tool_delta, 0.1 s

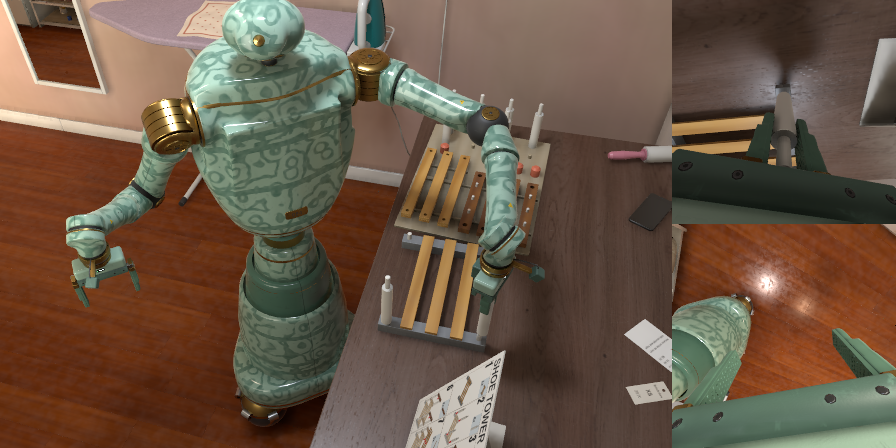R -577 1185 1002, 0 100 0, -92 0 -40, 110. L 303 1139 910, 0 100 0, -57 0 -82, 25. Base. Camera 1305, -2 70 72, 100 3 0

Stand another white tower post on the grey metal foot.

R500500500 L497500504500500500475 B500500500
